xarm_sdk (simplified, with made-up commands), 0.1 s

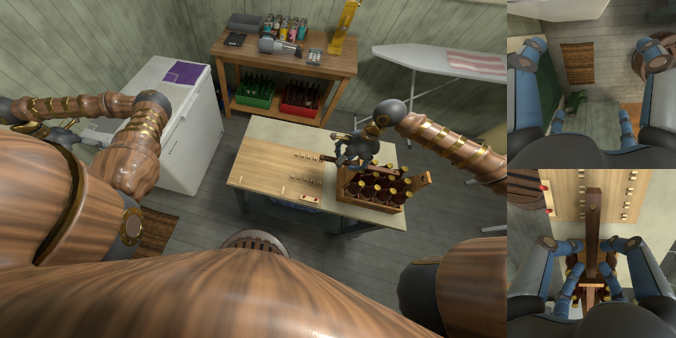R 554 -321 222, -1 -1 -100, 67 -74 0, 49, tips 0 -34 178, 34 1 179, 0 34 179, -34 0 179. L 334 811 236, -1 0 -100, 61 -80 0, 195, tips 0 110 179, 110 0 179, 0 -110 179, -110 0 179. Base. Camera 99 13 883, 45 9 -89, 19 -98 0
right.set_servo_cartesian([553.6, -321.1, 222.2, 179.8, 0.8, 42.4])
right.set_gripper_position(213)
right.move_thumb(0.0, -34.5, 178.2)
right.move_index(34.5, 0.6, 178.9)
right.move_middle(0.1, 34.1, 178.6)
right.move_ring(-34.2, 0.1, 178.8)
left.set_servo_cartesian([333.8, 810.7, 236.2, -179.9, 0.3, 37.3])
left.set_gripper_position(850)
left.move_thumb(0.0, 109.8, 178.8)
left.move_index(109.8, 0.0, 178.8)
left.move_middle(0.0, -109.7, 178.8)
left.move_ring(-109.8, 0.0, 178.8)
base.move(0.0, 0.0, 0.0)

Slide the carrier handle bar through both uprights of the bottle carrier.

right.set_servo_cartesian([553.9, -321.8, 229.6, 179.8, 0.9, 42.4])
right.move_thumb(0.0, -34.5, 179.3)
right.move_index(34.3, 0.5, 178.9)
right.move_middle(-0.1, 34.4, 178.7)
right.move_ring(-34.3, 0.2, 178.9)
left.set_servo_cartesian([333.7, 810.6, 236.4, -180.0, 0.4, 37.3])
base.move(0.1, -0.2, 0.0)
